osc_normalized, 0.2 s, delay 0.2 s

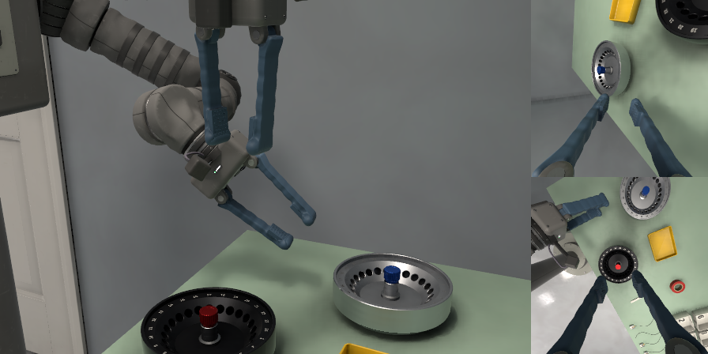R 594 -66 271, -2 1 -100, 97 -26 -2, 45. L 600 100 95, 77 11 -63, -62 -9 -78, 38. Camera 851 -579 407, -38 87 -31, 92 40 0

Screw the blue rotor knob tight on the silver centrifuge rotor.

[-0.001, -0.003, 0.000, 0.000, 0.000, 0.000, 0.27, 0.000, 0.000, 0.000, 0.000, 0.000, 0.000, 0.39]
